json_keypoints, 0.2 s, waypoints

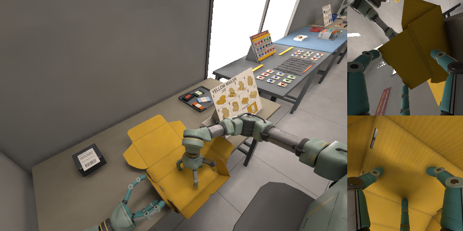R 481 -17 16, 0 1 -100, 5 100 1, 103, tips 0 -60 146, 52 29 146, -51 29 146. L 477 199 128, -6 -100 0, 0 0 -100, 121, tips 0 69 147, 59 -34 146, -60 -34 147. Base. Camera 214 281 703, 60 -48 -64, -67 -74 -6
{"right": {"points": [480.7, -17.8, 136.4, 477.8, -78.1, 16.0, 484.2, 44.3, 16.9], "thumb": [0.0, -59.7, 146.4], "index": [52.0, 28.8, 145.8], "middle": [-51.1, 28.7, 145.9]}, "left": {"points": [483.3, 318.6, 127.4, 476.7, 198.7, 57.0, 476.4, 198.9, 198.0], "thumb": [0.0, 68.7, 146.6], "index": [58.9, -34.4, 146.3], "middle": [-59.6, -34.0, 146.6]}, "base": [0.0, 0.0, 0.000]}

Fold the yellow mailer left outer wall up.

{"right": {"points": [479.2, -17.7, 153.0, 476.3, -79.5, 33.1, 482.8, 44.1, 33.0], "thumb": [0.0, -58.4, 146.6], "index": [51.1, 29.4, 146.8], "middle": [-50.7, 29.7, 147.2]}, "left": {"points": [487.7, 312.5, 128.8, 480.8, 192.6, 56.3, 480.7, 192.8, 201.7], "thumb": [0.0, 71.4, 146.4], "index": [61.9, -35.9, 146.3], "middle": [-62.1, -35.5, 146.6]}, "base": [-0.5, 0.7, 0.000]}
